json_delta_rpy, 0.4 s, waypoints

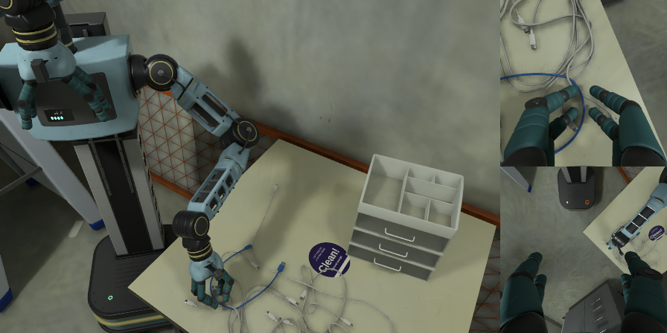R 403 77 1305, 0 0 -100, 0 100 0, 112, tips 19 -66 131, 19 66 131, -19 66 131, -19 -66 131. L 520 305 782, 39 17 -90, 41 -91 0, 15, tips 19 16 131, 19 -15 131, -19 -15 131, -19 15 131. Camera 1040 300 1698, -73 13 -67, 18 98 0

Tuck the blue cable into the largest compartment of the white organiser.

{"right": {"position": {"x": 0.1, "y": 0.1, "z": 0.0}, "rotation": {"roll": 0.0, "pitch": -0.1, "yaw": 0.0}}, "left": {"position": {"x": -0.4, "y": -0.2, "z": -12.3}, "thumb": {"thumb_x": 0.0, "thumb_y": 0.2, "thumb_z": 0.1}, "index": {"index_x": 0.0, "index_y": -0.4, "index_z": 0.1}, "middle": {"middle_x": 0.0, "middle_y": -0.4, "middle_z": 0.1}, "ring": {"ring_x": 0.0, "ring_y": 0.3, "ring_z": 0.1}}}
